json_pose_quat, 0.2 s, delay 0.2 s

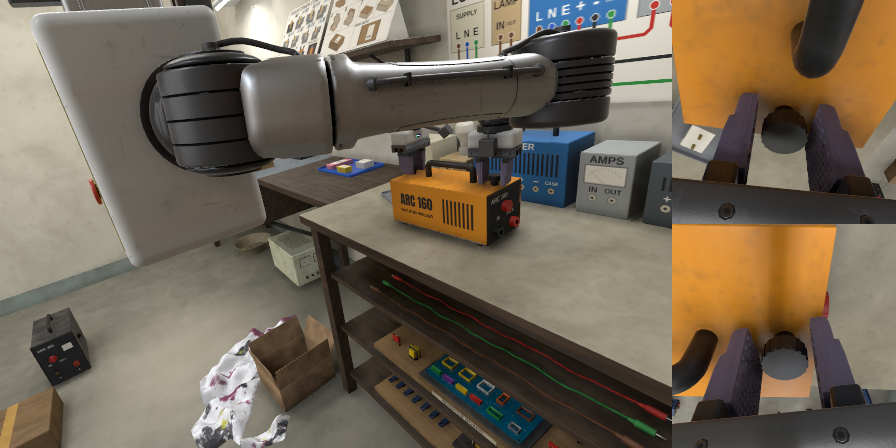R 612 -138 144, 0 0 -100, 26 -97 0, 36. L 598 98 146, 0 0 -100, -100 -8 0, 36. Base. Camera -65 -604 395, 46 81 -37, 83 -54 -16
{"right": {"position": [0.612, -0.138, 0.144], "rotation": [0.001, -0.992, -0.129, 0.001], "gripper": 0.036}, "left": {"position": [0.598, 0.098, 0.146], "rotation": [0.002, 0.735, -0.678, 0.000], "gripper": 0.036}, "base": [0.000, 0.000, 0.000]}

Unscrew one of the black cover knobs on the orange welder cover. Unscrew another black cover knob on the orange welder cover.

{"right": {"rotation": [0.001, -0.998, -0.068, 0.001]}, "left": {"rotation": [-0.002, 0.693, -0.721, 0.000]}}
